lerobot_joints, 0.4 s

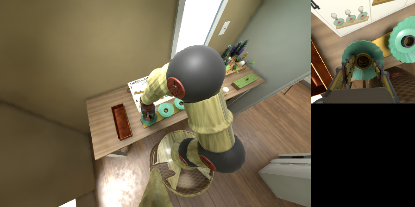R joints -27 -2 37 122 0 23 35, 350 163 98, 1 0 -100, -13 -99 0, 55. Torso joints 245. Base. Camera 38 179 898, 46 -10 -88, -21 -98 0
{"j1.pos": -27.0, "j2.pos": -2.4, "j3.pos": 37.1, "j4.pos": 122.0, "j5.pos": -0.4, "j6.pos": 22.9, "j7.pos": 34.9, "grip.pos": 41, "t1.pos": 244.9, "forward.pos": 0.0, "left.pos": 0.0, "turn_left.pos": 0.0}

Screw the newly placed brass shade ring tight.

{"j1.pos": -26.8, "j2.pos": -2.5, "j3.pos": 37.2, "j4.pos": 121.9, "j5.pos": 0.1, "j6.pos": 23.0, "j7.pos": 86.1, "grip.pos": 36, "t1.pos": 244.9, "forward.pos": 0.0, "left.pos": 0.0, "turn_left.pos": 0.0}
